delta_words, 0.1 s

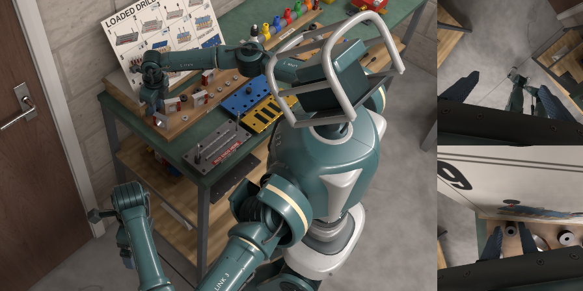R -160 1236 1103, 0 100 0, 43 0 90, 30. L -154 1100 544, 0 100 0, 19 0 98, 110. Base. Camera 1286, 3 79 61, 100 -4 0

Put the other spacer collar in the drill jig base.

R down 3 away 1 tipaway 0 L right 0 B500500500
